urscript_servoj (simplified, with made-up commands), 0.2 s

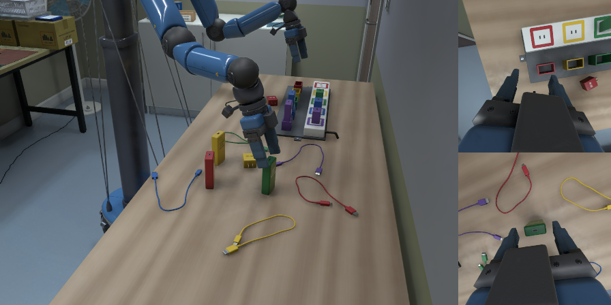R joints 42 43 52 10 -78 -30, 600 -628 956, 33 -7 -94, -21 -98 0, 72. L joints 1 19 100 7 -100 -18, 601 194 989, 32 -12 -94, -33 -94 0, 63. Torso joints 745. Base. Camera 726 -1571 1478, -21 85 -48, 97 24 0
right: servoj([0.7270, 0.7564, 0.9151, 0.1719, -1.3666, -0.5221])
right: rq_move(60)
left: servoj([0.0106, 0.3317, 1.7432, 0.1233, -1.7427, -0.3093])
left: rq_move(84)
set_torso([0.745])
set_base([0.000, 0.000, 0.0000])

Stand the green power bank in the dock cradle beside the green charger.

right: servoj([0.7272, 0.7531, 0.8699, 0.1737, -1.3181, -0.5314])
set_base([0.000, 0.000, 0.0004])
